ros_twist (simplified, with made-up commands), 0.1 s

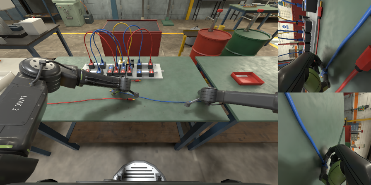R 483 -425 3, -8 -64 -76, 100 0 -10, 2, tips 18 34 106, 21 58 107, 7 44 67, -10 40 60, -21 39 54. L 563 180 2, -1 65 -76, -99 10 10, 2, tips 18 -34 106, 18 -58 107, 7 -43 66, -10 -40 58, -21 -40 53. Base. Head 0 49. Camera 99 -1 527, 66 0 -75, 0 -100 0

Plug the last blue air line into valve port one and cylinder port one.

right_twist: {linear: {x: 0.000, y: 0.005, z: 0.007}, angular: {x: 0.00, y: 0.00, z: 0.00}}
right_gripper: {position: 0.000}
right_thumb: {thumb_x: 0.002, thumb_y: 0.021, thumb_z: -0.014}
right_index: {index_x: 0.002, index_y: -0.020, index_z: -0.011}
right_middle: {middle_x: 0.000, middle_y: 0.000, middle_z: -0.013}
right_ring: {ring_x: 0.006, ring_y: 0.008, ring_z: -0.014}
right_little: {little_x: -0.003, little_y: 0.010, little_z: -0.011}
left_twist: {linear: {x: -0.004, y: -0.002, z: 0.004}, angular: {x: 0.00, y: 0.00, z: 0.00}}
left_gripper: {position: 0.000}
left_thumb: {thumb_x: 0.000, thumb_y: -0.015, thumb_z: -0.010}
left_index: {index_x: 0.003, index_y: 0.019, index_z: -0.018}
left_middle: {middle_x: 0.000, middle_y: 0.000, middle_z: 0.000}
left_ring: {ring_x: 0.000, ring_y: 0.000, ring_z: 0.000}
left_little: {little_x: 0.000, little_y: 0.000, little_z: 0.000}
cmd_vel: {linear: {x: 0.000, y: 0.000}, angular: {z: 0.00}}
head: {pan: 0.00, tilt: 0.00}
